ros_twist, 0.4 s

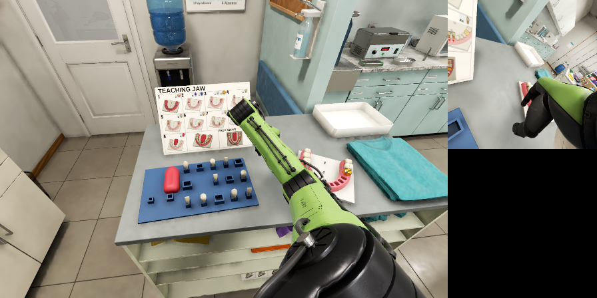R 439 -566 132, -16 1 -99, -16 -99 2, 25, tips 14 19 124, 15 75 126, 7 44 74, -10 40 66. Base. Head -42 42. Camera 112 -56 661, 55 -50 -67, -67 -74 0

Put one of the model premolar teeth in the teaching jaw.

twist: {linear: {x: 0.079, y: 0.262, z: 0.000}, angular: {x: 0.12, y: -0.05, z: 1.11}}
gripper: {position: 0.025}
thumb: {thumb_x: 0.000, thumb_y: 0.000, thumb_z: 0.000}
index: {index_x: 0.000, index_y: 0.000, index_z: 0.000}
middle: {middle_x: 0.000, middle_y: 0.000, middle_z: 0.000}
ring: {ring_x: 0.000, ring_y: 0.000, ring_z: 0.000}
cmd_vel: {linear: {x: 0.000, y: 0.000}, angular: {z: 0.000}}
head: {pan: 0.00, tilt: 0.00}
